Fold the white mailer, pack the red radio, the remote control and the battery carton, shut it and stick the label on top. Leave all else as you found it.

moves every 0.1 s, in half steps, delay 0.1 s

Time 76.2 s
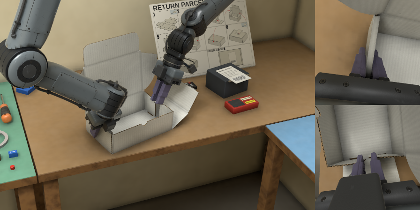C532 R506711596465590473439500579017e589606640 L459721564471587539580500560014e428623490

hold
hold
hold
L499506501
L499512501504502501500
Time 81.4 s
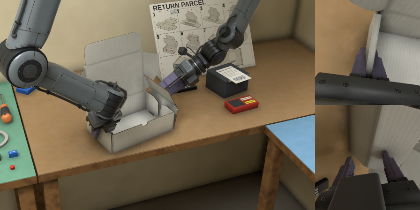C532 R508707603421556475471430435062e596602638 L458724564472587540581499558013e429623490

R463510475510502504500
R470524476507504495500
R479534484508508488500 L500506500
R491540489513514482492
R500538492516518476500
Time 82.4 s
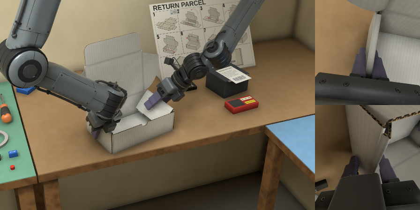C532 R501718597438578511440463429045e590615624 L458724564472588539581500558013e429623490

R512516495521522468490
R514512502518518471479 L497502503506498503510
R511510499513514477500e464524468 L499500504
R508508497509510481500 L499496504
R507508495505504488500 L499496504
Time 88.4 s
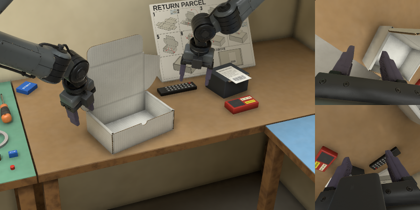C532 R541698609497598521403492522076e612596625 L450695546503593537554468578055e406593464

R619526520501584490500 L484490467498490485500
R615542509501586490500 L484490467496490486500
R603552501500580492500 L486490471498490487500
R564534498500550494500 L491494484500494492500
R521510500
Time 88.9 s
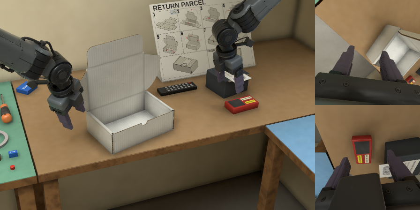C532 R574708613523597513451500587082e625589605 L446692537512593535541463583055e401582460

R500500506500502500500
hold
R499500499
hold
L500500500
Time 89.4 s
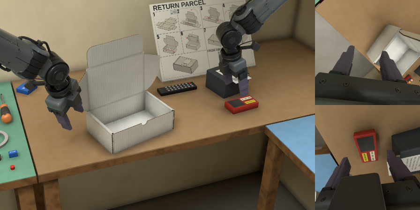C532 R575708614523596512454500589082e625589605 L446692537513593536541462583055e401582460

R497500500
R497500500
hold
hold
R506538503500502500494
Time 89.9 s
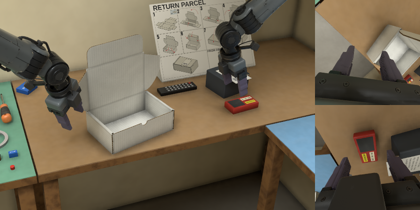C532 R575708614523596512454500589082e625589605 L446692537513593536541462583055e401582460

R511574502500504500500
R506576503
R501560501
R500546500
R501534499
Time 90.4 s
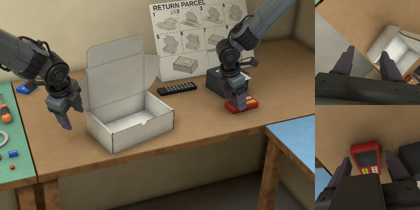C532 R576724614524596512455500589076e619598603 L446692537513593536541462583055e401582460

R500518500
hold
R500500500
R501500499500500500474
hold
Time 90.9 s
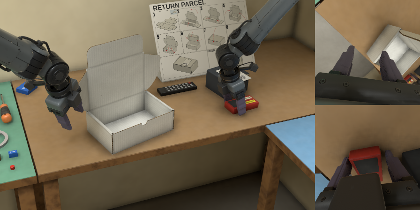C532 R576728614524596512455500589076e616601602 L446692537513593536541462583055e401582460

hold
hold
hold
hold
hold
hold
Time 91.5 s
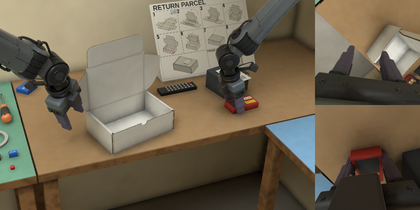C532 R576728614524596512455500589057e617601602 L446692537513593536541462583055e401582460

hold
R500500500500502500490
hold
R500500500500500500500
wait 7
R501484501
R501466501
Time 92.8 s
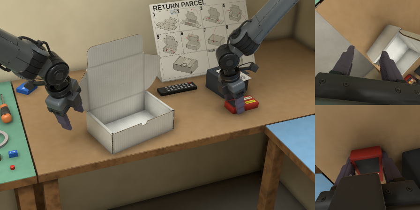C532 R576727614524596511456500590057e617600602 L446692537513593536541462583055e401582460

R501450501e524470500
R494442495
R459440468499500499500
R420444442496500499500
R400448429493500499500
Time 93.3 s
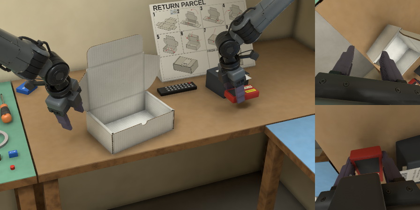C532 R571713610524597511455501590057e621596601 L446692537513593536541462583055e401582460

R396452433494500497500
R395458438494498495500
R389464438494498495500
R386472441494496495500
R384478447496494496500
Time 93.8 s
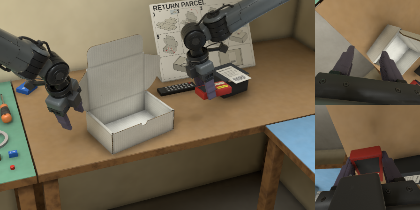C532 R544702593527596506455507589057e610608600 L446692537513593536541462583055e401582460

R379486456497494497500
R376494464499492499500
R374504473504490501500
R373514483510488507500
R370524499516486515500 L500500500
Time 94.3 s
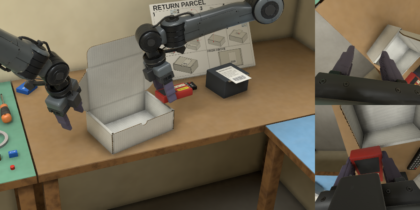C532 R511699581528596507449509585057e581626597 L446692537513593536541462583055e401582460

R380536508519486517500
R424558513512490511500
R472578510
R496586507499500501500
R498578509
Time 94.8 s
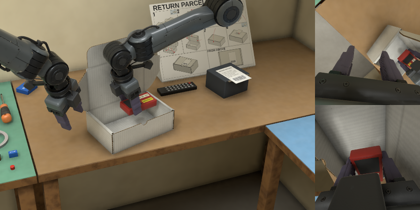C532 R486715583518596521440494580057e554631603 L446692537513593535541462583055e401582460

R497552506
R500526503
R501516501
R499514501
hold
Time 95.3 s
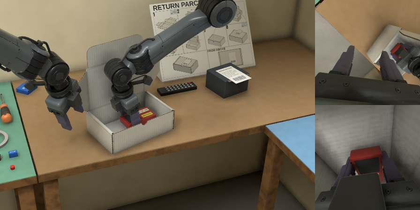C532 R485726584517596521441494580057e550631602 L446692537513593536541462583055e401582460

R500502500500500500510
hold
hold
hold
hold
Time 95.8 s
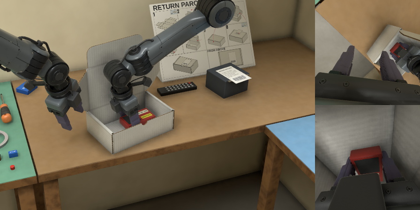C532 R485726584518596521441494580064e550631602 L446692537513593536541462583055e401582460

hold
hold
hold
R505478497
R508452494
R507436493
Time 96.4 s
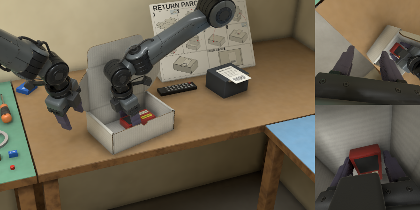C532 R485723584517596520441494580067e553631603 L446692537513593536541462583055e401582460

R505428494
R505422491
R512422495500500503500
R538432515500496521500
R568444535498494538500
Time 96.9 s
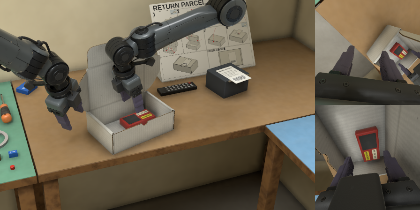C532 R488703582513597520441491580067e565629610 L446692537513593536541462583055e401582460

R590450546494498540500
R589452548489504536500
R584458554485512529500
R580468564481520521500
R567488566481520510500e599416516
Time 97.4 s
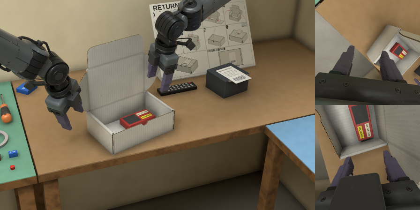C532 R508691594483598514447479582067e586609638 L446692537513593536541462583055e401582460

R551504569482520502500
R536516580486518495500
R529532593487514488500
R515546603491510484500
R503554605495504482500
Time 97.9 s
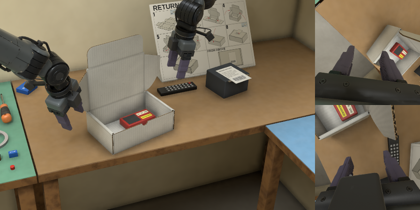C532 R522693615484599502463492593067e601593643 L446692537513593536541462583055e401582460

R496558601498498482500
R490562601500494482500
R487552580502492486500
R492524539
R500506508
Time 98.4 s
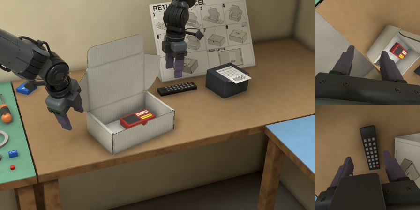C532 R521708642500600500461500592067e587601646 L446692537513593536541462583055e401582460

hold
hold
R501538499
R504574501
R503576497
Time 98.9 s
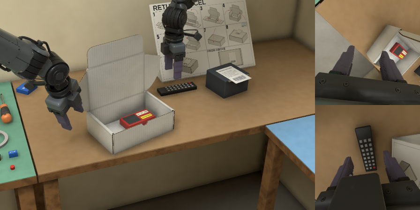C532 R521715643501600500461500592067e584604644 L446692537513593536541462583055e401582460

R500560500
R501546501
R500534500
R500520500
hold
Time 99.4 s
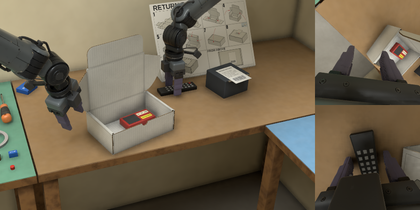C532 R521729643501600500461500592067e580609641 L446692537513593536541462583055e401582460

hold
R501502501500500500467
hold
hold
R501502499
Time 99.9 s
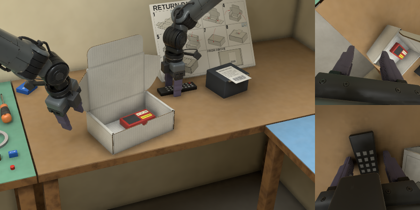C532 R521729643500600500461500592051e580609641 L446692537513593536541462583055e401582460

hold
hold
R500502500500500500500
hold
R500502500500500500490
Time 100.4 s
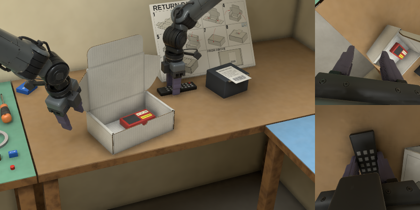C532 R522729643501600500461501592041e580609641 L446692537513593536541462583055e401582460

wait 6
R499486499
R499468499
R501450501e518476519
R504440496501500501500
R529438464504494504500
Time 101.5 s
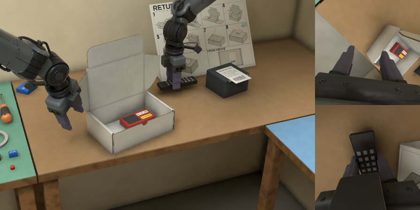C532 R522718643500600500461500592041e584604644 L446692537513593536541462583055e401582460

R557442425506486505500
R558442402507484507500
R541442397506484508500
R514444392502484507500
R494448387500484506500
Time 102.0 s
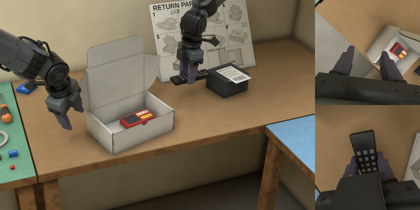C532 R533702618494600505448492585041e601593643 L446692537513593536541462583055e401582460

R467456387499484504500
R446466390496486502500
R428478398496490499500
R416490405494492497500
R405502415493494496500
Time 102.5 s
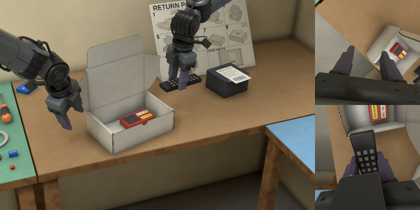C532 R520694591492600502439494579041e596604635 L446692537513593536541462583055e401582460

R400512423494498495500
R397522432495500490500
R395530438494502489500
R395540443495504488500
R404550454498504487500
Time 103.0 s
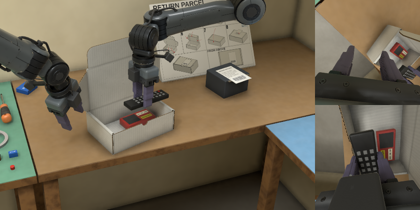C532 R492700571500600495439504579041e573628603 L446692537513593535541463583055e401582460

R440566471498504493500
R484580488499502499500
R507586501
R507578501
R503552500
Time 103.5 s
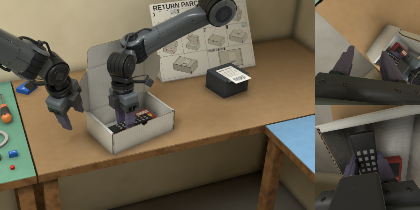C532 R482722566505600495441508580041e549630605 L446692537513593536541462583055e401582460

R503526500
R503516500
R501514501
R500508500
R500502500500500500510
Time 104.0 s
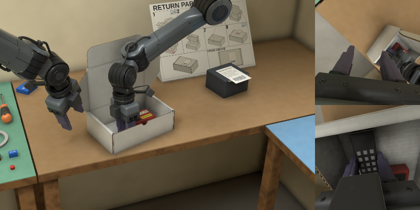C532 R482727566505600494441507580041e547630605 L446692537513593536541462583055e401582460

hold
hold
hold
hold
hold
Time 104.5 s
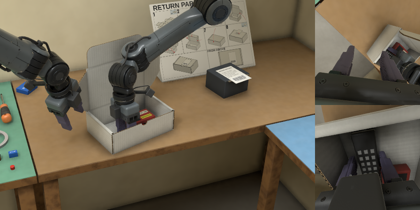C532 R482727565505600494441507580051e547630605 L446692537513593536541462583055e401582460

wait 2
R499478501
R497454503
R499436501
R499428501
R497422503
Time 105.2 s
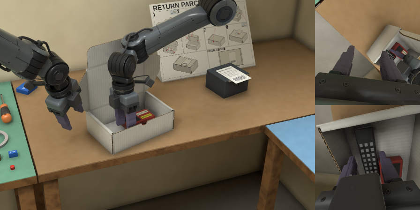C532 R482716566504600494441507580051e551630604 L446692537513593536541462583055e401582460

R497426503
R500454503
hold
R499498501
hold
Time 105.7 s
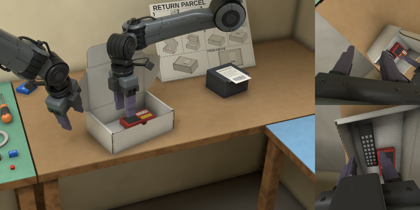C532 R481704567505600494441507580051e557631595 L446692537513593536541462583055e401582460

hold
R503500494 L503500494 B502499500
R505500488 L505500488 B505498500
R508500485 L506500484 B508497500
R506500484 L506500484 B510496500
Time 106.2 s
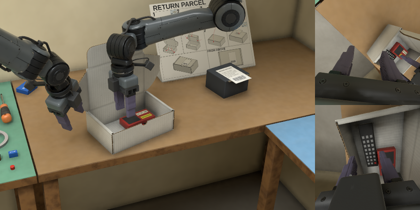C532 R482704566505600494441507580051e557631596 L446692536513593536541462583055e401581460

R506500484 L505500486 B509497500
R504500490 L504500490 B506498500
hold
R501500496 L501500496
R501500496 L501500496 B501500500
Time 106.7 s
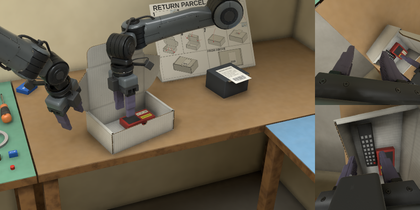C532 R481704567505600494441507580051e556631600 L446692537513593536541462583055e400580462

R503500494 L501500496 B502499500
R501500496 L501500496 B503498500
R504500493 L505500491 B505498500
R505500488 L505500488 B506498500
R502500489 L502500489 B506498500
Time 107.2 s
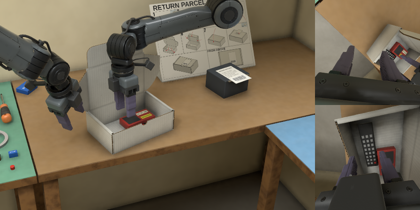C532 R481704566505600494441507580051e555631602 L446691537513593536541462583055e399579464

R506500487 L506502487 B506498500
R508500485 L506502484 B507497500
R506500484 L505500483 B508497500
R506500484 L506500484 B509497500
R506500481 L508500483 B509496500
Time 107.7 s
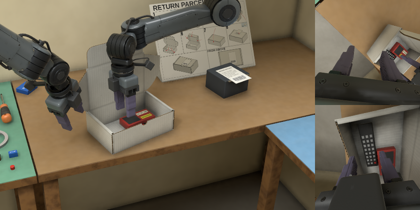C532 R481704566505600494441507580051e554631606 L446692537513593536541462583055e398578466

R508500483 L509500481 B509496500
R508500483 L509500481 B510496500
R507500480 L506500481 B510497500
R506500481 L506500481 B510497500
R507500480 L507500480 B510496500
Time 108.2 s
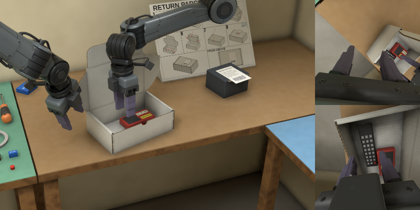C532 R481704566505600494441507580051e552631611 L446692537513593535541462583055e397576470

R509500481 L507500480 B509496500
R508500483 L509500481 B509496500
R507500480 L507500480 B509496500
R506500481 L505500483 B509497500
R506500484 L506500484 B509497500
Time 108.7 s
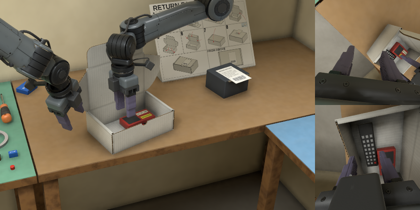C532 R482704567505600494441507580051e549631617 L446692537513593536541462583055e395574474

R506500484 L506500484 B508497500
R506500487 L506500487 B507497500
R506500487 L505500488 B506498500
R504500487 L505500488 B505498500
R504500490 L504500490 B505498500
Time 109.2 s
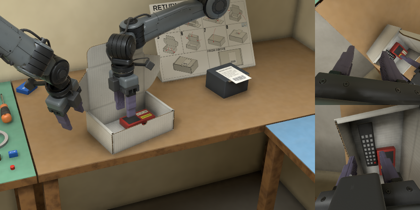C532 R481704566505600494441507580051e547631620 L446692537513593536541462583055e394574477

R504500493 L504500493 B504498500
R501500496 L503500494 B503499500
R501500496 B502499500
R501500496 L500500497
hold
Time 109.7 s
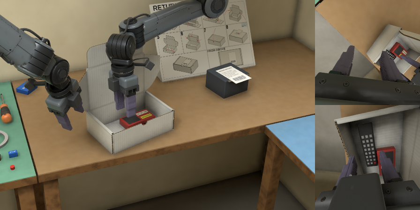C532 R482704567505600494441507580051e547631622 L446692537513593536541462583055e394573478

L501500499
R500500497 B501500500
L501500499
R500500497 L500500497 B502500500
R501500496 L503500494 B502499500
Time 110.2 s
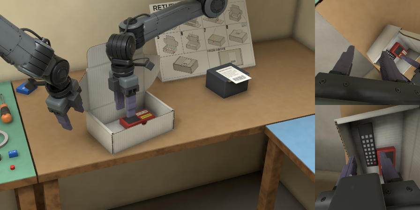C532 R482704567505600494441507580051e546631622 L446692537513593536541462583055e394573478

R501500496 L501500496 B503499500
R504500496 L504500496 B503499500
R503500494 L501500493 B503499500
R502500491 L502500491 B503498500
R504500493 L504500493 B504498500
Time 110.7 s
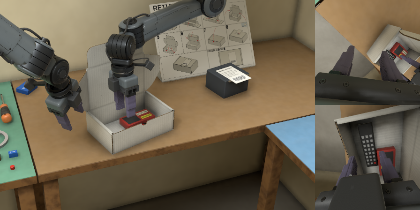C532 R482704566505600494441507580051e545631623 L446692537513593536541462583055e394573480

R503500494 L504500493 B504499500
R501500493 L501500493 B504499500
R502498489 L502500491 B504498500
R505500491 L505500491 B505498500
R507500493 L505500491 B505498500
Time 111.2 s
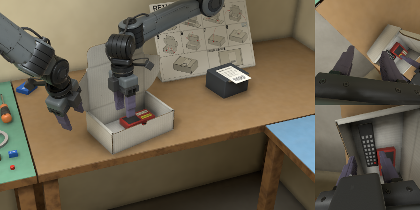C532 R482704566505600494441507580051e544631625 L446692537513593536541462583055e393573481

R502500491 L502500489 B505498500
R504500490 L504500490 B505498500
R504500490 L504500490 B505498500
R504500490 L504500490 B505498500
R504500490 L504500490 B505498500
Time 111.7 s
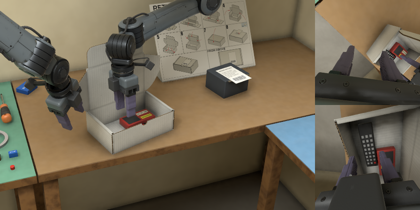C532 R482704567505600494441507580051e542631628 L446692537513593535541462583055e392572484

R505500491 L504500490 B504499500
R505500491 L502500491 B504499499
R504500490 L504500490 B505498500
R502500491 L504500493 B505498500
R504500493 L504500493 B504498500
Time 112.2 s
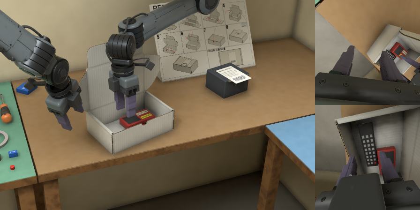C532 R482704567505600494441507580051e541631630 L446692537513593536541462583055e392572486

R504500490 L504500490 B504498500
R502500491 L505500491 B504499500
R501500493 L503500494 B504499500
R501500493 L501500493 B503499500
R503500494 L503500494 B503499500
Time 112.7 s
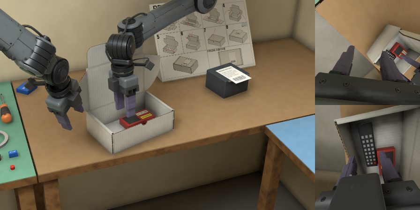C532 R481704567505600494441507580051e539631631 L446692537513593536541462583055e391572488

R504500496 L504500496 B502499500
R501500496 L501500496 B502499500
hold
R500500497 L501500499 B501499500
hold
